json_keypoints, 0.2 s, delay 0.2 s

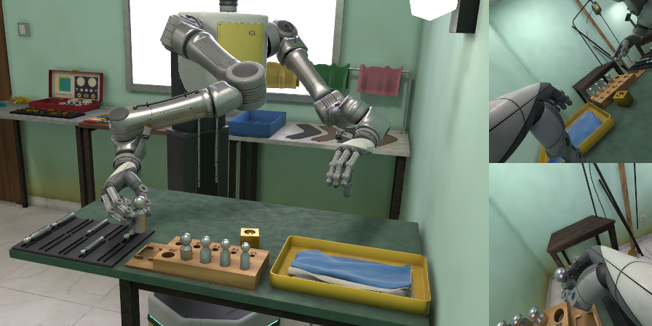R 500 -645 902, 83 9 -54, 8 -100 -4, 20, tips 16 36 133, 26 72 135, 7 73 135, -12 47 60. L 716 -213 928, 13 -48 -87, -24 84 -49, 93, tips 10 4 133, 25 -106 136, 6 -106 136, -11 -107 132. Base. Camera 1356 -1152 1303, -69 66 -28, 69 73 2
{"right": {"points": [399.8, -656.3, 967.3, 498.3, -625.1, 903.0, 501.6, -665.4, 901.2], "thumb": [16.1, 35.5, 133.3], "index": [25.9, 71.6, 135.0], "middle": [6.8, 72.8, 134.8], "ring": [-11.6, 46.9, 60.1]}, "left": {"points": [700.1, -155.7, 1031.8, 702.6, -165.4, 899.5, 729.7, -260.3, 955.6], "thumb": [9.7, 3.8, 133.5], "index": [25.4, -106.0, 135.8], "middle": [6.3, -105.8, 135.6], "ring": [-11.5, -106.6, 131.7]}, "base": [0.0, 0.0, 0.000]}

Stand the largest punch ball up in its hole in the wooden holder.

{"right": {"points": [440.2, -636.8, 940.3, 544.3, -607.4, 886.8, 548.4, -632.7, 887.1], "thumb": [17.1, 71.5, 116.4], "index": [23.0, 52.3, 128.2], "middle": [5.8, 54.3, 126.2], "ring": [-11.1, 46.3, 60.2]}, "left": {"points": [700.0, -155.5, 1031.8, 702.4, -165.1, 899.4, 729.6, -260.3, 955.7], "thumb": [9.6, 4.0, 133.4], "middle": [6.3, -105.9, 135.6], "ring": [-11.4, -106.8, 131.7]}, "base": [0.0, -0.1, 0.000]}
